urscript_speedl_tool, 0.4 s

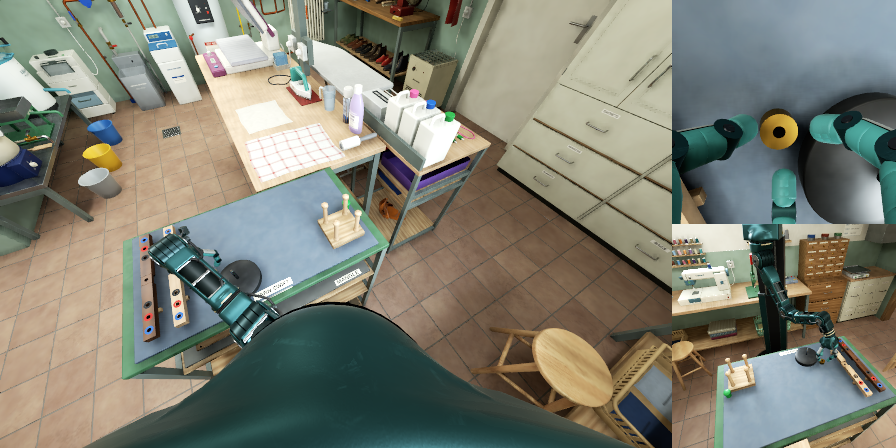R -418 686 297, 11 98 14, 95 -6 -30, 43, tips 0 -30 152, 26 15 152, -26 15 152. Base. Camera 744, 0 82 57, 100 0 0

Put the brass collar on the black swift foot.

speedl(in_tool([-0.010, -0.004, 0.060, 0.00, 0.00, 0.00]), a=5)
rq_move(180)
set_thumb([0.000, 0.000, 0.000])
set_index([0.000, 0.000, 0.000])
set_middle([0.000, 0.000, 0.000])
set_base([0.000, 0.000, 0.000])
